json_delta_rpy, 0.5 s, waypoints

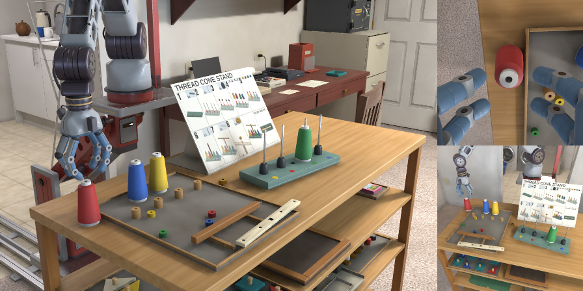R 585 -465 142, 0 0 -100, 1 100 0, 46, tips 18 -31 146, 18 31 146, -18 30 146, -18 -30 146. Base. Camera 1521 -1093 564, -61 73 -32, 77 64 0

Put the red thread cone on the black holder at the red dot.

{"arm": {"position": {"x": -0.6, "y": -1.7, "z": -51.7}, "rotation": {"roll": -0.3, "pitch": 0.0, "yaw": 0.0}, "thumb": {"thumb_x": 0.0, "thumb_y": -0.1, "thumb_z": 0.0}, "index": {"index_x": 0.0, "index_y": -0.4, "index_z": 0.0}, "middle": {"middle_x": 0.0, "middle_y": 0.1, "middle_z": 0.0}, "ring": {"ring_x": 0.0, "ring_y": -0.8, "ring_z": -0.1}}, "base": {"forward": -0.2, "left": 0.0, "turn_left": 0.0}}
